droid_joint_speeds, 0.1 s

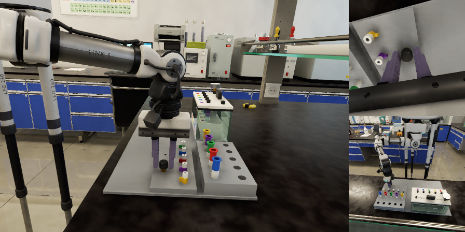R joints 64 97 -98 113 93 -80 -59, 689 -65 44, 0 1 -100, -95 -30 0, 25. Torso joints 658. Base. Camera 845 -494 302, -29 91 -30, 95 31 4

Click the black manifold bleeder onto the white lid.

[0.00, 0.00, 0.00, 0.00, 0.00, 0.00, 0.00, 1.00, 0.000, 0.000, 0.000, 0.00]
